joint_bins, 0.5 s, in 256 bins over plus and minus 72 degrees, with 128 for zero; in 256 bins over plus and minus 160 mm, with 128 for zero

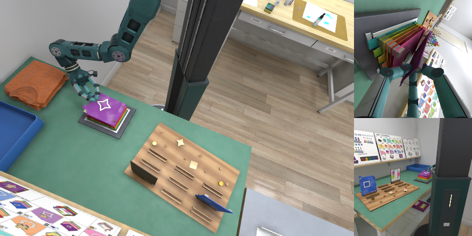R joints 19 17 68 24 -108 -132, 359 56 100, -42 86 -29, -13 26 96, 3, tips 0 -12 153, 7 4 151, -8 4 152. Torso joints 836. Base. Camera 215 558 863, -25 -39 -89, -95 26 15

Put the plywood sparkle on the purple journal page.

117 116 165 105 128 138 46 128 119 128 137 133 129 120 133 129 128 128 128 128
